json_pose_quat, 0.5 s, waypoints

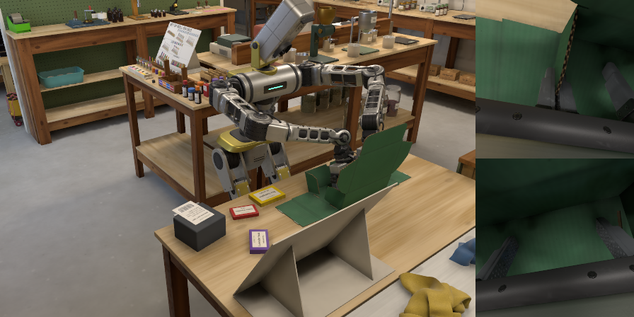R 569 -18 18, 38 0 -93, 0 -100 0, 110. L 548 120 35, 23 0 -97, -1 -100 0, 3. Base. Camera 1436 -1091 842, -74 50 -46, 57 82 -1
{"right": {"position": [0.569, -0.018, 0.018], "rotation": [0.001, 0.981, -0.001, 0.192], "gripper": 0.110}, "left": {"position": [0.548, 0.120, 0.035], "rotation": [0.001, 0.993, -0.003, 0.115], "gripper": 0.003}, "base": [0.000, 0.000, 0.000]}

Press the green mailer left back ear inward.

{"right": {"position": [0.544, -0.063, 0.103], "rotation": [-0.001, 0.982, -0.006, 0.190], "gripper": 0.070}, "left": {"position": [0.544, 0.121, 0.029], "rotation": [-0.002, 0.986, -0.003, 0.167], "gripper": 0.000}}
